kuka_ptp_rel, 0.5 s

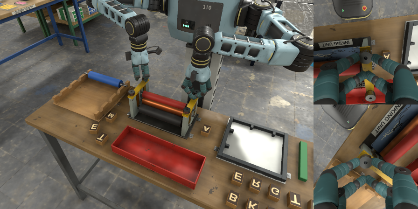R joints 106 43 -104 116 -82 82 -151, 412 -128 961, 0 0 -100, 74 67 0, 18, tips 19 -17 129, 19 17 130, -19 5 126, -19 -5 126. L joints 83 41 -80 114 -93 97 157, 415 114 960, 0 0 -100, 10 99 0, 18, tips 18 17 129, 19 -17 130, -19 -4 125, -19 5 126. Torso joints 679. Base. Camera 1025 273 1469, -65 -35 -67, -46 89 -1

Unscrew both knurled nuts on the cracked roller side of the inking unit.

R: PTP_REL {A1 0.42, A2 0.60, A3 -0.28, A4 0.84, A5 0.53, A6 -0.02, A7 15.57}
R: GRIP(26.9)
R: SET_thumb({thumb_x 0.2, thumb_y -37.5, thumb_z 20.1})
R: SET_index({index_x 0.0, index_y 53.0, index_z 39.0})
R: SET_middle({middle_x 0.0, middle_y 39.5, middle_z 31.3})
R: SET_ring({ring_x 0.0, ring_y -39.5, ring_z 31.3})
L: PTP_REL {A1 0.22, A2 -1.06, A3 -0.18, A4 -0.29, A5 0.14, A6 0.25, A7 -14.15}
L: GRIP(27.4)
L: SET_thumb({thumb_x 0.0, thumb_y 38.5, thumb_z 21.4})
L: SET_index({index_x 0.0, index_y -54.0, index_z 39.3})
L: SET_middle({middle_x 0.0, middle_y -38.3, middle_z 29.5})
L: SET_ring({ring_x 0.0, ring_y 38.0, ring_z 29.6})
